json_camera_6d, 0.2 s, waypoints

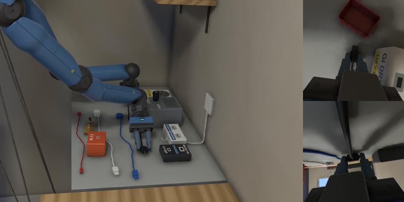R -31 182 1499, 11 88 -46, 98 -1 20, 33. L -122 2 1906, -14 62 77, 98 -1 19, 19. Base. Camera 782, 7 -92 -39
{"right": {"position": [-0.031, 0.182, 1.499], "rotation": [-0.174, 0.472, 0.864, 0.979, -0.015, 0.205], "gripper": 0.033}, "left": {"position": [-0.122, 0.002, 1.906], "rotation": [-0.130, -0.784, 0.607, 0.981, -0.013, 0.193], "gripper": 0.019}, "base": [0.000, 0.000, 0.000]}

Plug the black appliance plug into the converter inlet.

{"right": {"position": [-0.029, 0.162, 1.493], "rotation": [-0.138, 0.456, 0.879, 0.985, -0.029, 0.170], "gripper": 0.000}, "left": {"position": [-0.120, -0.017, 1.895], "rotation": [-0.115, -0.784, 0.610, 0.984, -0.006, 0.178], "gripper": 0.000}, "base": [0.000, 0.000, 0.000]}
